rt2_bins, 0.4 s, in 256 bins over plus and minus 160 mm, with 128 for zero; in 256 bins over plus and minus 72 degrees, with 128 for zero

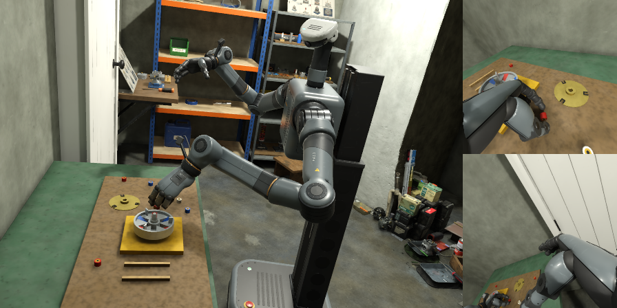R 509 -103 351, -3 92 -38, 100 1 -5, 96, tips 17 -13 122, 29 106 124, 6 107 125, -18 107 121. L 513 359 48, 31 -31 -90, -47 -87 13, 13, tips 17 -26 124, 25 -67 125, 6 -43 75, -13 -40 66. Camera 322 1357 648, -1 -92 -38, -99 -5 13

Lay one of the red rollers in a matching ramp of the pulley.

0 128 128 128 128 128 128 0 128 128 128 128 128 128 128 128 128 128 128 128 128 132 119 128 128 140 244 128 124 128 127 135 128 128 128 128 128 128 128
